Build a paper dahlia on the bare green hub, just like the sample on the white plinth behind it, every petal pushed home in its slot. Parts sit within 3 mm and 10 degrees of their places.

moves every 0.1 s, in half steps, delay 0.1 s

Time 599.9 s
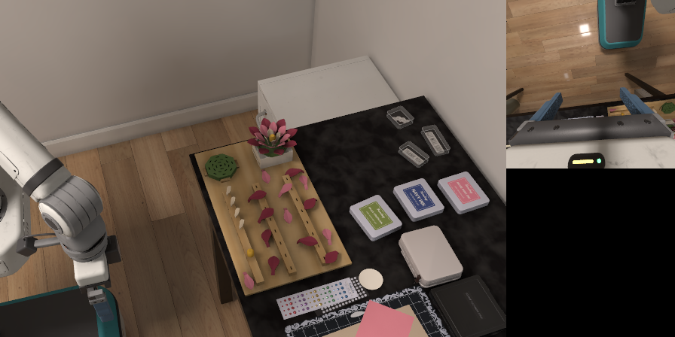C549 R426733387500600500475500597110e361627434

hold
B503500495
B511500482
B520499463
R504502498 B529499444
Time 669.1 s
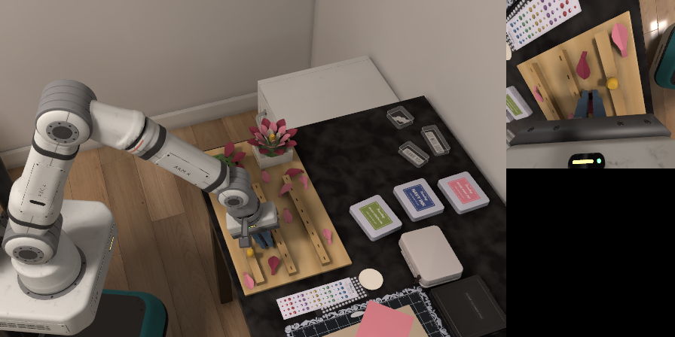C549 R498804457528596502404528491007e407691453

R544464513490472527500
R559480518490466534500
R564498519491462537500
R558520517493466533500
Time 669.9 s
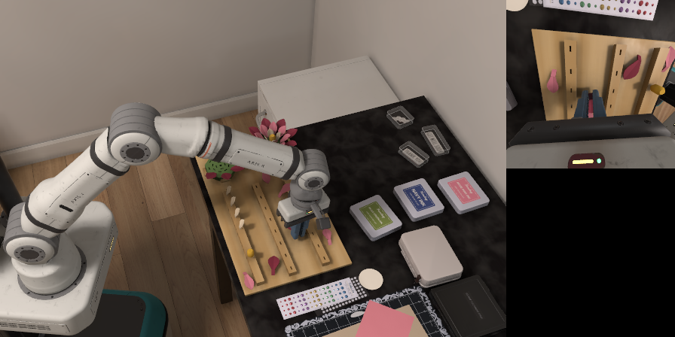C549 R516806462490599498412490454007e436710457

R500506500500500500510
R500502500500500500509
R500500500
hold
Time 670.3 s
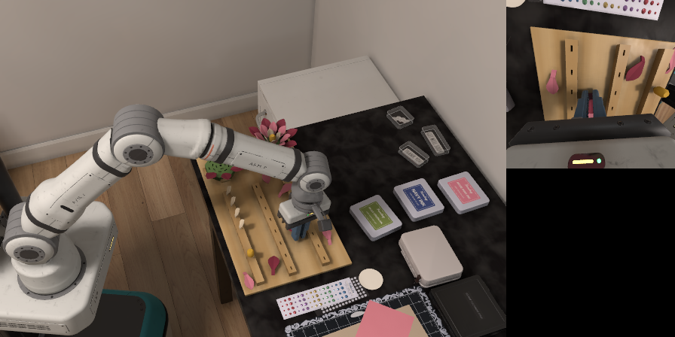C549 R516807462490599498412490454012e436711457

hold
hold
R500486500
R500474504498500496514
R491468522488502485500
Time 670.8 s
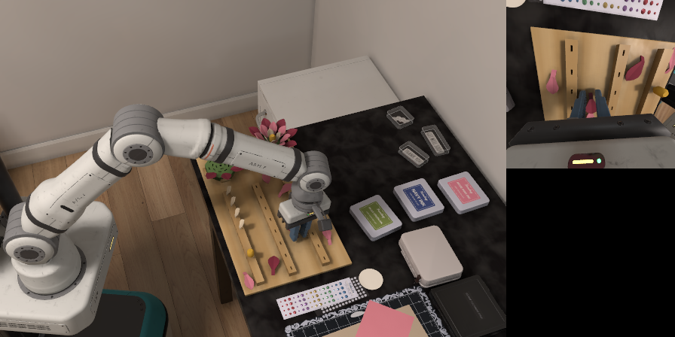C549 R516805462490599497412490454016e435709458

R479472541479504477500
R476480546477504476500
R481492538479504480500
R490506520487502487500
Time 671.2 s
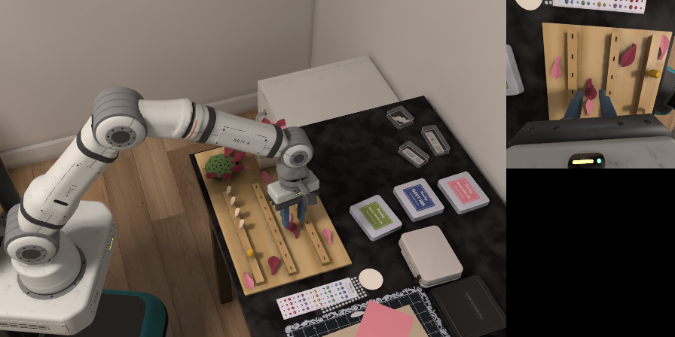C549 R513800469503599485410497457030e427703463

R497514505
R499514497
hold
hold
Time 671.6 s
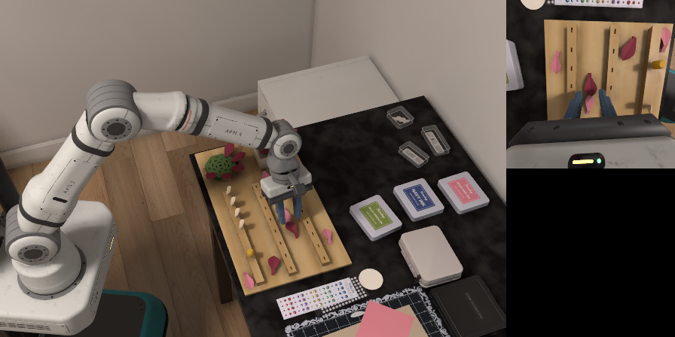C549 R512802472509597479409499458030e425702465

hold
hold
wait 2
R501510498495500497500
R502520497490498494500
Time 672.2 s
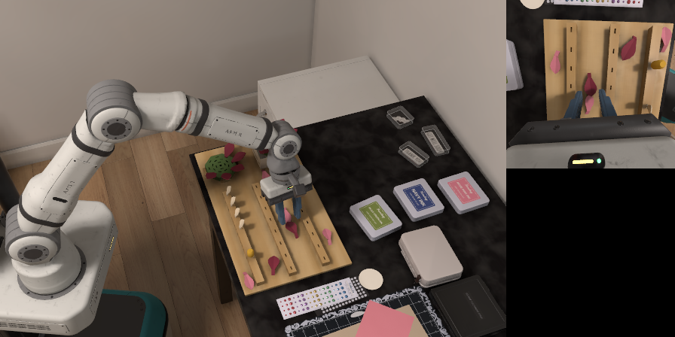C549 R512803471509597479409499458030e425702466

R502522497
R500518496
R500512496
R501508498
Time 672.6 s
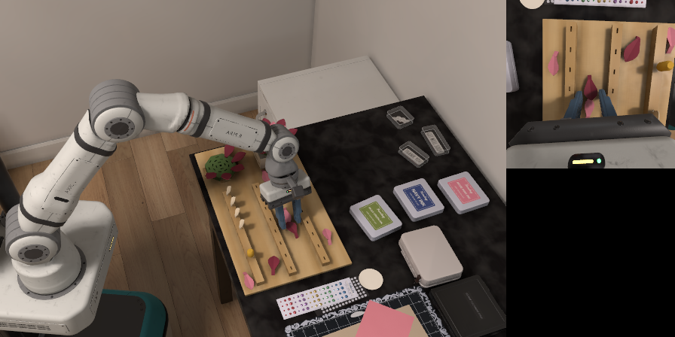C549 R512807471511596475410500457030e426703466

hold
R500502500
R500500500500500500497
hold
hold
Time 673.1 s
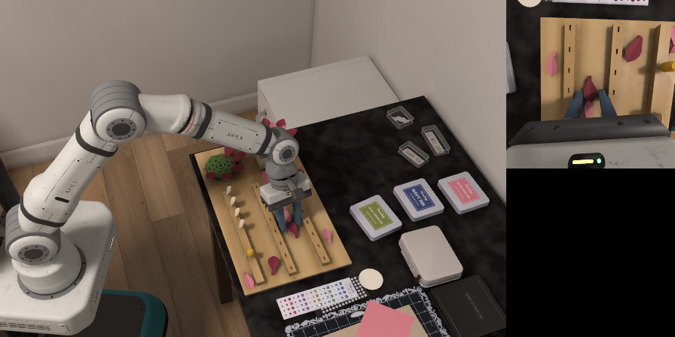C549 R512808470512596475410500457030e427704466

hold
hold
hold
R500500500498500499497
hold
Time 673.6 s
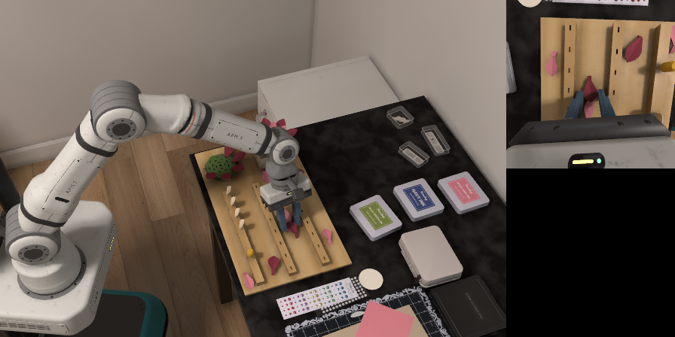C549 R512808470512596475410500457027e427704467

R500500500500500500497
hold
hold
R495484504501500503500
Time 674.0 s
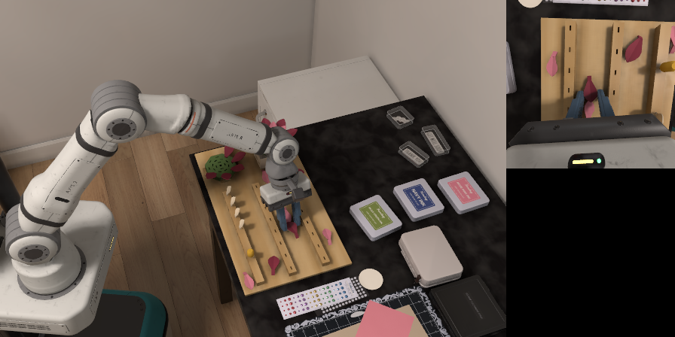C549 R512808470512596475410500457026e427704467

R488470511502498504497
R470458529506492509500
R451456547509484515500
R436460561512480522500
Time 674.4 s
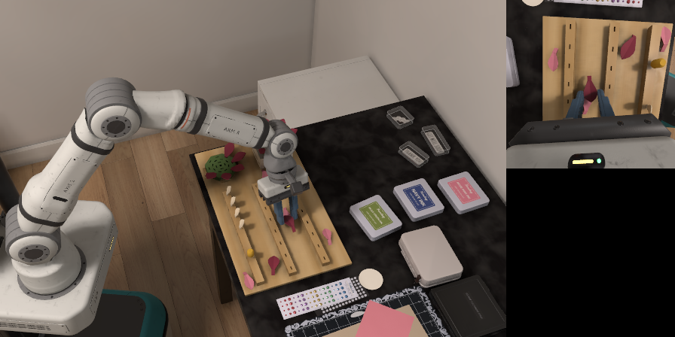C549 R508801475508597478412497453026e421700467

R426466569516476524500
R420472575519474526500
R417478576522474525500
R419482577522474525500
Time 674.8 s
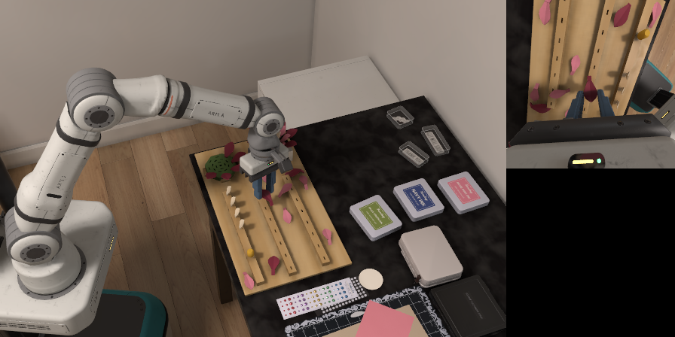C549 R494795488496599488421490439026e416697468

R419484577523474524500
R418490578524474522500
R418492578526476523500
R419500577527476521500
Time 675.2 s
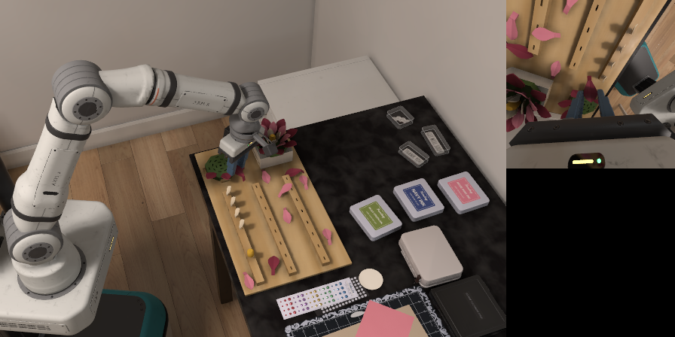C549 R474791507478597504439490422026e409694471

R422508572526476519500
R432516563523480517500
R448522550518484513500
R470528529512490507500
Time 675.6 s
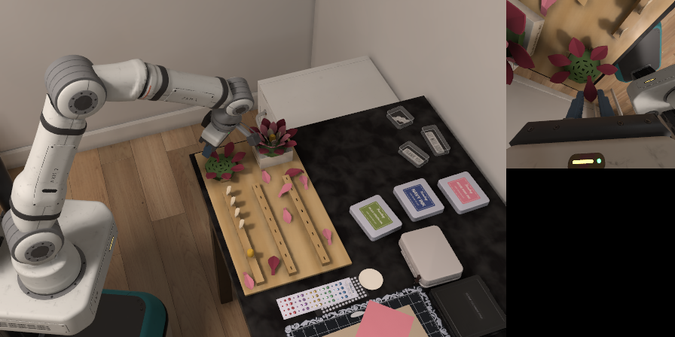C549 R459793521464592516453497412026e408694474

R487528513
R496518502
R497504501502500501500
R500498500
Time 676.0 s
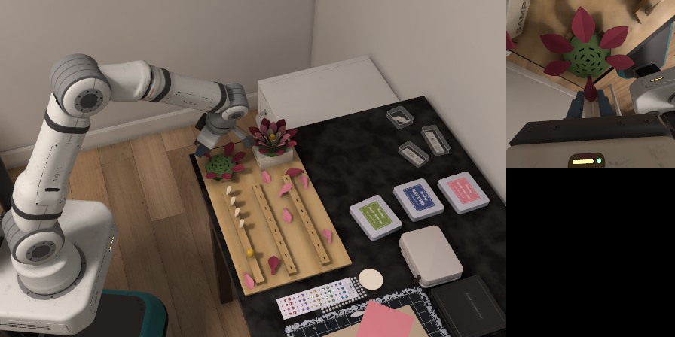C549 R456798524462591518456499410026e409695475

hold
hold
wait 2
R498504499499500497500
R498508499
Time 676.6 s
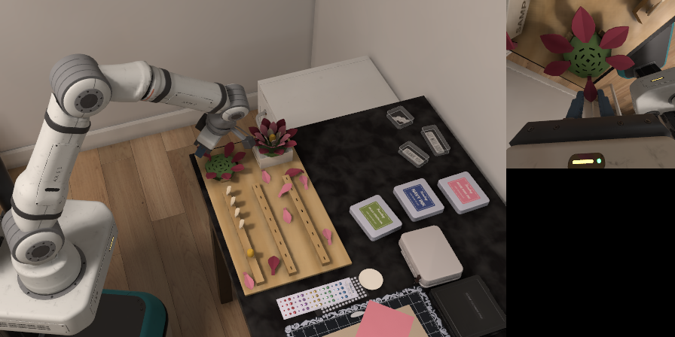C549 R456798524461590519456500410026e409695475

R500506500499500497500
R500504500
R500504500
R500506500
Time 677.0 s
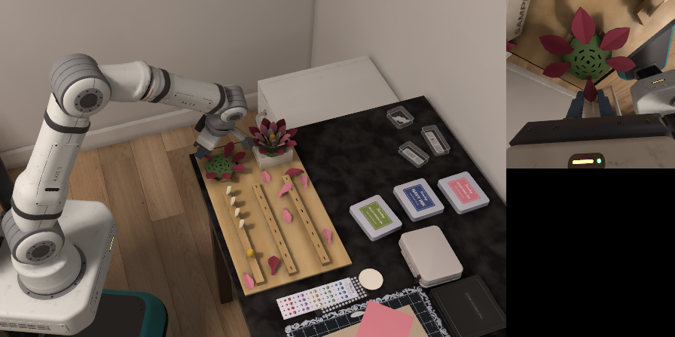C549 R456799524463591518456500410026e409695475

hold
hold
hold
hold
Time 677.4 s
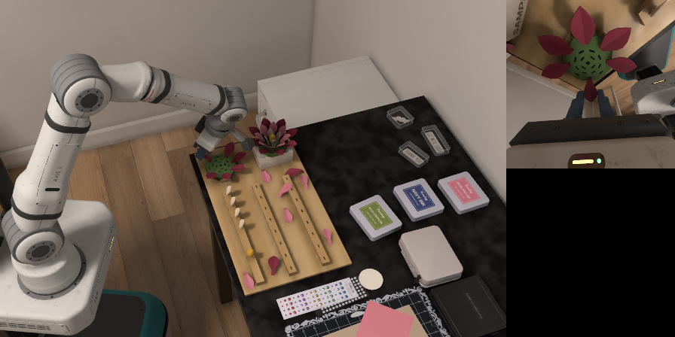C549 R456800524463591518456500410026e409695475

hold
hold
R500504500
R500510500499500497500
